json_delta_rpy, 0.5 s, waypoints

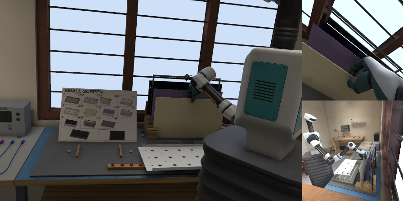R 556 -449 1079, 17 -13 -98, 77 -60 21, 14, tips 15 32 124, 24 61 125, 6 61 125, -10 40 66, -21 39 60. Base. Camera -247 823 1433, 64 -73 -25, -74 -67 8

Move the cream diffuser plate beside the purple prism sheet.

{"arm": {"position": {"x": -0.1, "y": 0.2, "z": 0.0}, "rotation": {"roll": 0.0, "pitch": -0.1, "yaw": -0.1}, "grip": 0.00, "thumb": {"thumb_x": 0.2, "thumb_y": 8.1, "thumb_z": 0.0}, "index": {"index_x": 0.1, "index_y": -10.2, "index_z": 0.2}, "middle": {"middle_x": 0.0, "middle_y": -10.3, "middle_z": 0.1}, "ring": {"ring_x": -0.1, "ring_y": 0.1, "ring_z": 0.2}, "little": {"little_x": -0.3, "little_y": -0.2, "little_z": -0.8}}, "base": {"forward": 0.4, "left": -1.0, "turn_left": 0.0}}
